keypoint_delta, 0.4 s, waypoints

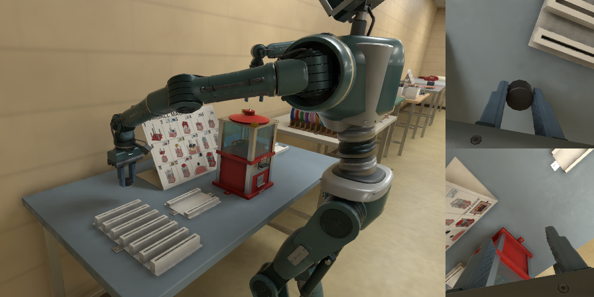R 158 218 1336, 0 100 -1, 94 1 35, 66. L -302 457 906, 0 100 1, -55 1 -83, 31. Base. Camera 1255, 2 33 94, 100 -6 0

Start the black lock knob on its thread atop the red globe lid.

R500500500500499500500499500 L526413510520499526481500477
